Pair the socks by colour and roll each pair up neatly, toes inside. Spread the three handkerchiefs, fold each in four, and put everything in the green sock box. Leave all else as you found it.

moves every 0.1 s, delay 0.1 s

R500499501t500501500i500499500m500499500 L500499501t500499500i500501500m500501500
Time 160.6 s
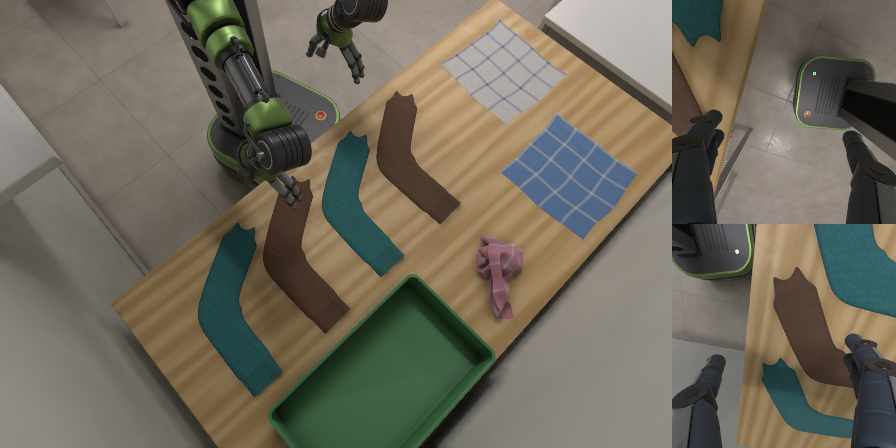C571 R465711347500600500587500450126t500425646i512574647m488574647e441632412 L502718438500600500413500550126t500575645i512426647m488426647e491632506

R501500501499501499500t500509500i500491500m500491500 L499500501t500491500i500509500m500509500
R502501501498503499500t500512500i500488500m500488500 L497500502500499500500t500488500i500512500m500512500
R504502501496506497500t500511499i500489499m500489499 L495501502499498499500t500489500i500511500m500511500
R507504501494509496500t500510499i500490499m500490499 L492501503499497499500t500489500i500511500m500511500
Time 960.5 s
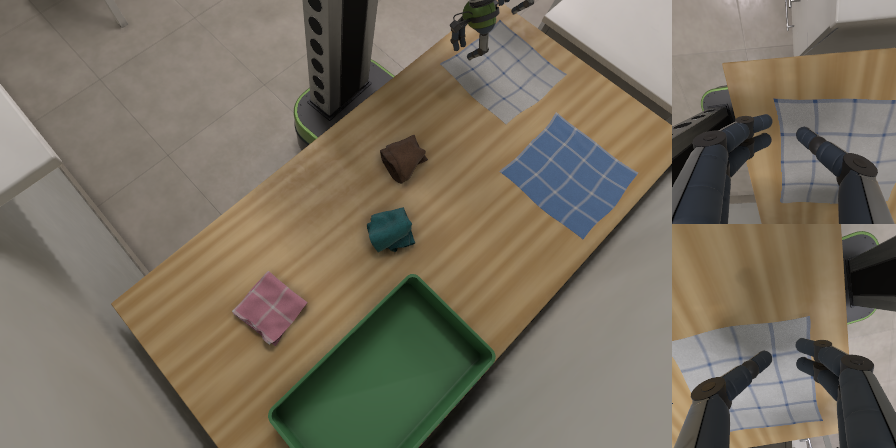C571 R590722454500600500444500583026t500478645i512521647m488521647e495663457 L626723495500600500555500416026t500522645i512479646m488479646e551655564

R491510507 L499509500500499500500
R489512509500499500500 L499512500
R489515509 L499515500500498500500
R489517509499499500500 L499516500
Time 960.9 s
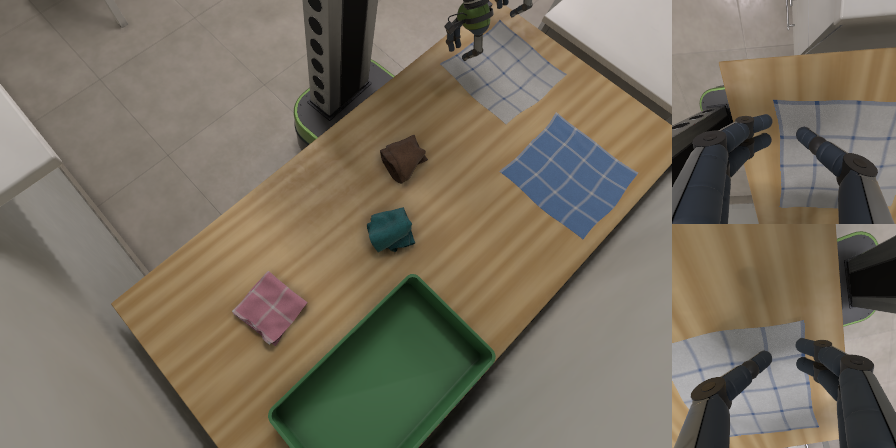C571 R587726457500600500443500582026t500478645i512521647m488521647e493663456 L626726495500600500556500417026t500522645i512479646m488479646e551655564

R491519507 L499518501499498500500
R492520506499499499500 L500519501499498499500
R494520504 L499520501
R496519504 L499519500
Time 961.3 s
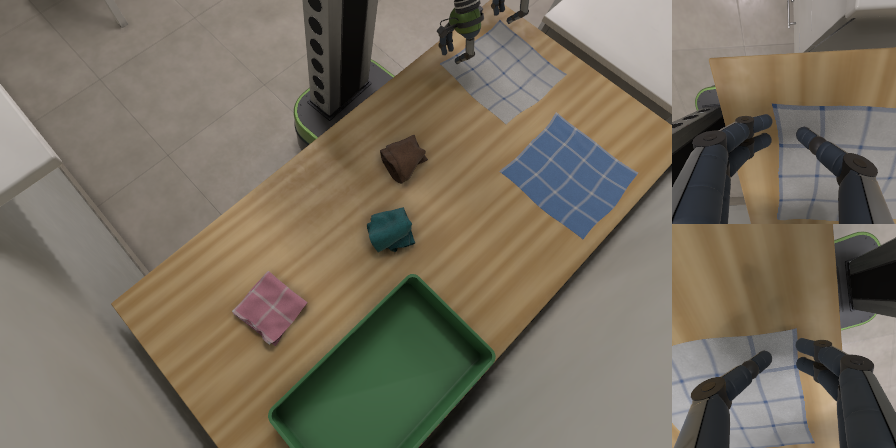C571 R585732459500600499443501582026t500478645i512521647m488521647e492663456 L626732495500600499558499418026t500522645i512479646m488479646e552655564

R498516502 L499516500
R499513502 L500513500
hold
hold
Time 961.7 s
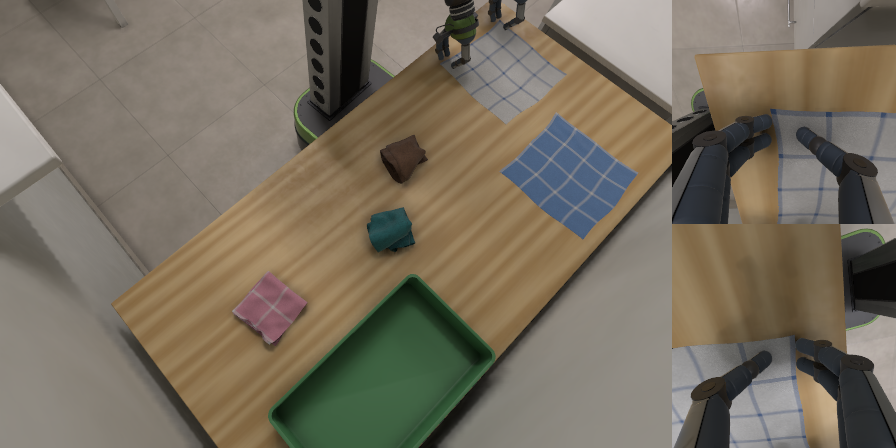C571 R584738460501600499442501582026t500478645i512521647m488521647e492663455 L626738495501600499558499418026t500522645i512479646m488479646e553656563

R500501500
L499500500
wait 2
L500501500
R499502500500500501500 L500502500
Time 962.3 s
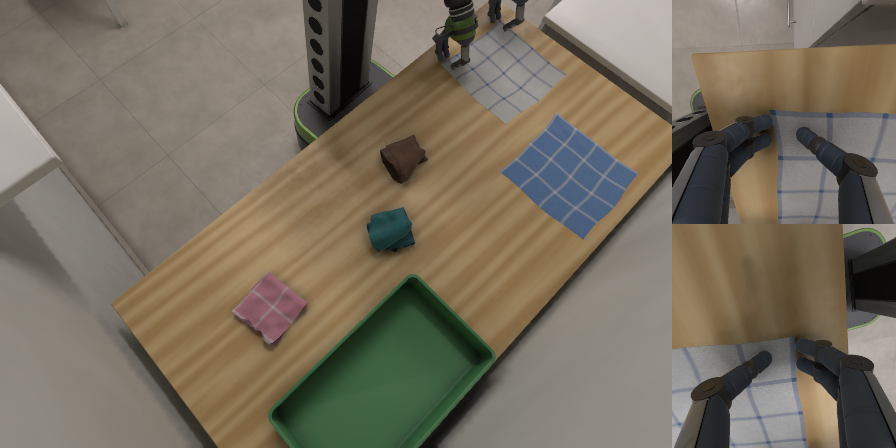C571 R584738460501600499442501582026t500478645i512521647m488521647e492663455 L626738495501600499558499418026t500522645i512479646m488479646e553656563

R499503500 L500503500501500501500
R500504500 L499504500
R500504500 L500504500
R500504500 L499504500
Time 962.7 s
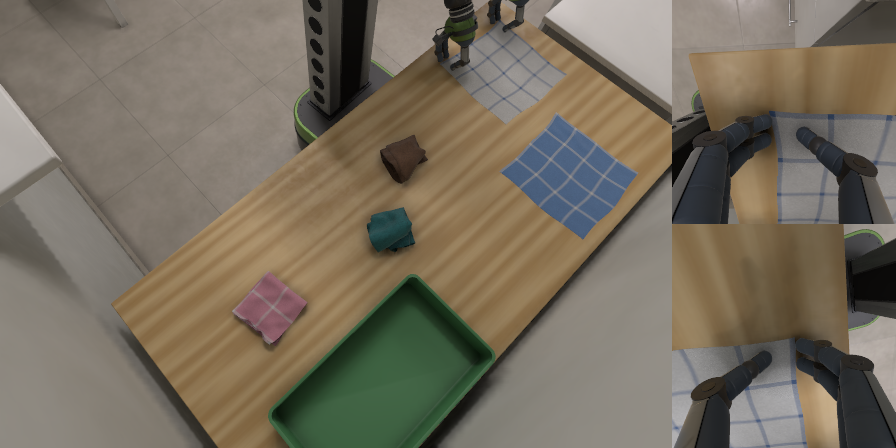C571 R584739460500600499442501582026t500478645i512521647m488521647e492663455 L626739495500600500558500418026t500522645i512479646m488479646e554656563

R499504500 L499504501
Rm500501500
Rt500499501 L499504501500500500500
Lt500500501
Li500500501m500499501
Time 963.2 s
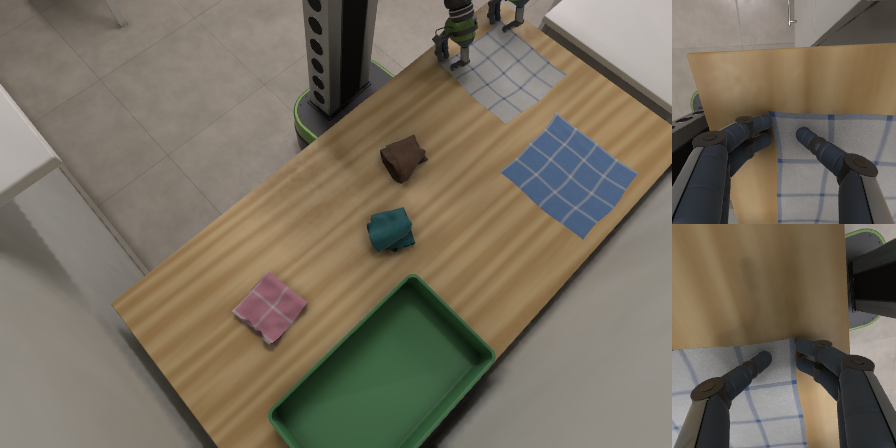C571 R584739460500600499442501582026t500478645i512521646m488521646e493663456 L626739495501600499558499418025t500522645i512479646m488479646e554656563

R499504500501500500500
Lt500501501
hold
Rt500503500i500496500m500496500 Lt500496500i500504500m500504500
R500504499t500504500i500495500 L500504500t500495500i500505500m500505500
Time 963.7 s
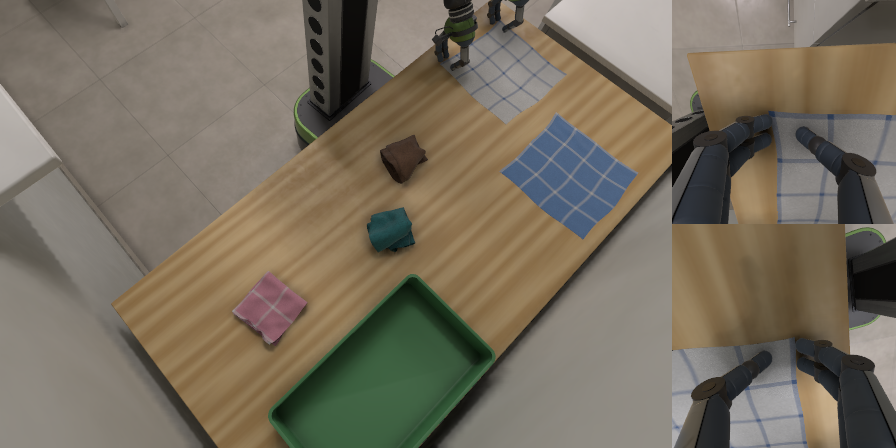C571 R584739460501600499442501582026t500478645i512521646m488521646e492663455 L626739495501600499558499418025t500522645i512479647m488479647e554656563

R501503498t500504500m500495500 L501503499501501501500t500495500
R501503497501500501500t500504500i500495500m500495500 L501503498t500495500i500505500m500505500
R501503497t500504500i500495500m500496500 L501503498t500495500i500505500m500505500
R501503497501500501500i500495500m500495500 L501503498501500501500t500496500i500505500m500505500
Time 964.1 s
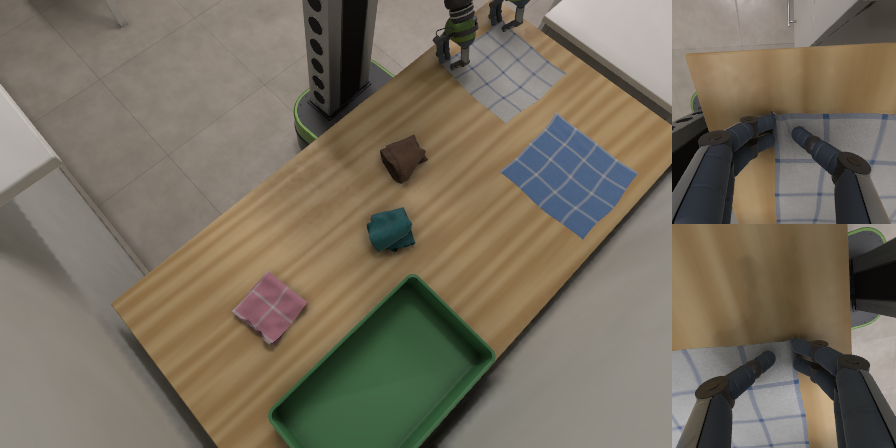C571 R585739459500600500442501582017t500483645i512517646m488516646e493663456 L627739495500600500557500418015t500516645i512483647m488484647e554657562

R501503498501500501500t500503501i500495500m500495500 L501503498t500496500i500505500m500505500
R501503498t500503501i500495500m500495500 L501503498502500501500t500496500i500505500m500505500
R501503497502500502500t500503501i500495500m500495500 L501503498t500496501i500505500m500505500
R501503497t500504500i500495500m500495500 L501503498502500501500t500497501i500505500m500505500
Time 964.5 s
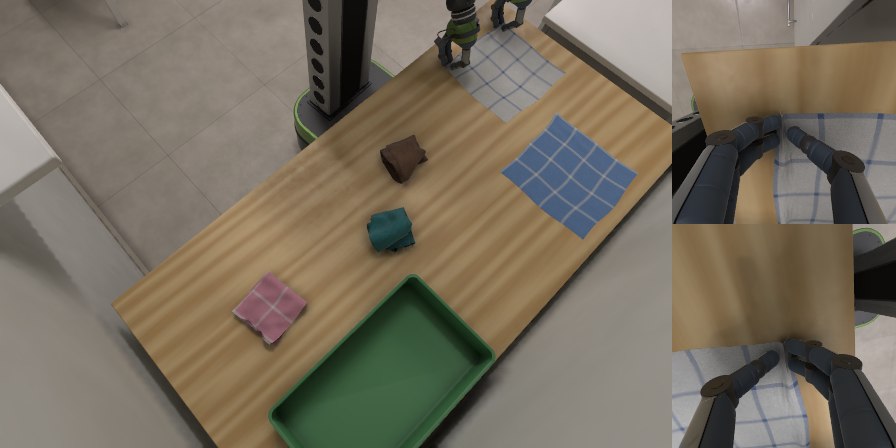C571 R585739458500600501442499582006t500488645i512510647m488510647e493663456 L627739494500600501557501418003t500510645i512489647m488490647e556657562

R501503497502500502500t500504500i500495500m500495500 L501503498502500502500t500496501i500505500m500505500
R500503498t500503501i500495500m500495500 L501504499t500496501i500506500m500505500
R500503498501500501500t500503501i500495500m500495500 L501504499t500500501i500507499m500506499
Rt500503501i500495500m500494500 L501504499501500501500t500501500i500505499m500508499
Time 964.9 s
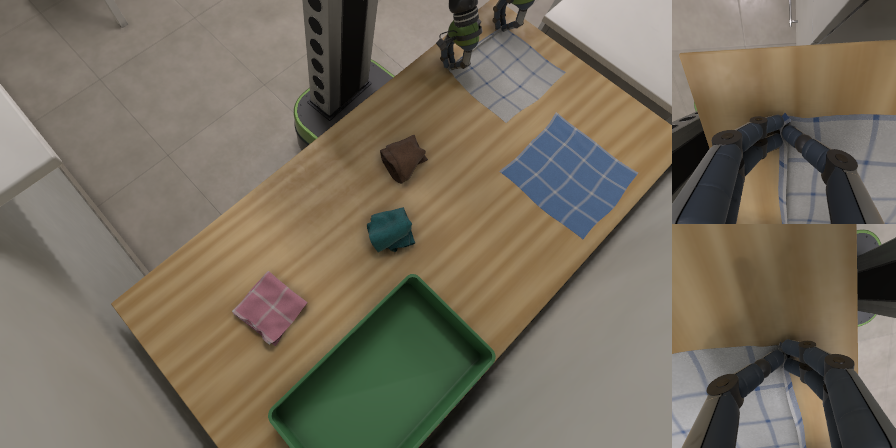C571 R586739457498600502442497582000t500492645i512505647m488506647e494663457 L628739493498600502557503418000t500507646i512491648m488492648e557658561

Rt500504498i500495498m500494498 Lt500489495i500511495m500510495
Rt500514492i500487493m500486493 Lt500480489i500517491m500516491
Rt500523487i500480489m500479489 Lt500473484i500522488m500522488
Rt500525485i500479488m500478488 Lm500522488
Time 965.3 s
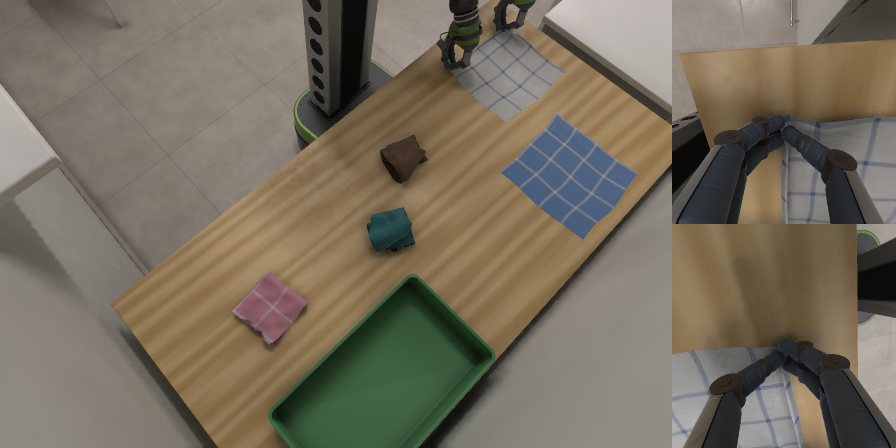C571 R586739457498600503442497582000t500493645i512503647m488504647e494663457 L628739492498600503558504418000t500506645i512493647m488494647e558658560

Rt500524486i500480489 Lt500475485
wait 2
R499501499500500501500 L500500501501500500500
R499498499501500501500 L500497501
R499493499 L500493500502501501500
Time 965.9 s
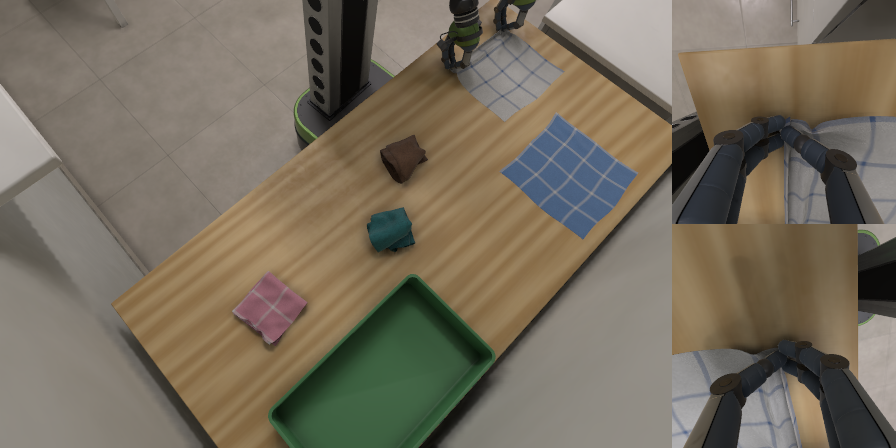C571 R586739457498600503442496581000t500494644i512503646m488503647e494663457 L628739492497600503557504418000t500505645i512493647m488494647e558658560

R500488499502500502500 L500488500
R500484500 L500485499502501501500
R500483499502501502500 L500483500502501501500
R500483499502501502500 L500483499502501501500
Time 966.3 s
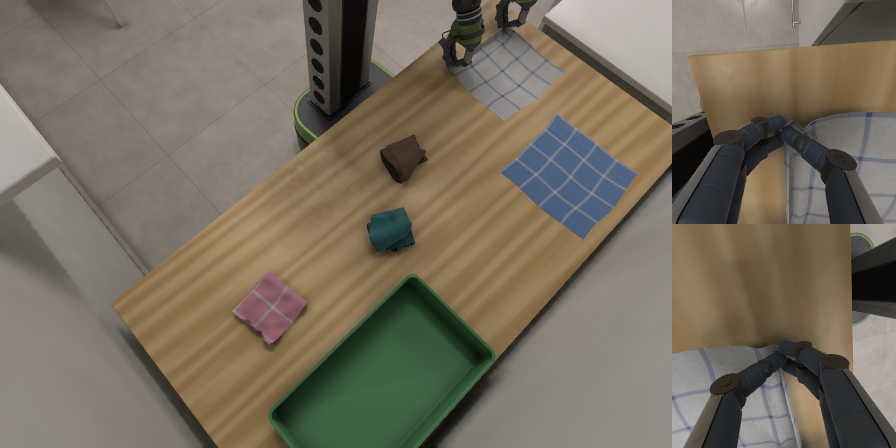C571 R586735457496600505442494581000t500494644i512503646m488503647e494663457 L628735492496600505557506418000t500505645i512493647m488494647e558658560

R500483498 L501482499502501501500
R501483498502500501500 L501483498502501501500
R501484498 L501484497502501501500
R501487498501500501500 L501487497502501501500
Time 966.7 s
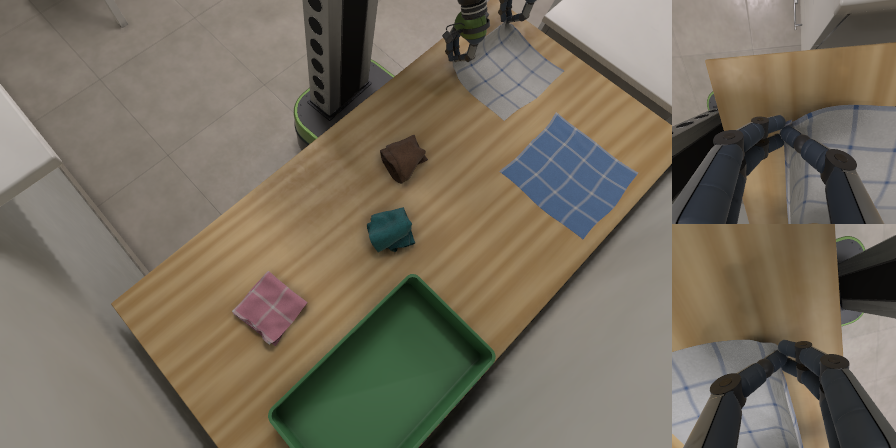C571 R586730456495600507443491582000t500494644i512503646m488503647e494663457 L629730492495600507556509417000t500505645i512493647m488494647e559659560

R501490498501500501500 L501490498
hold
hold
hold
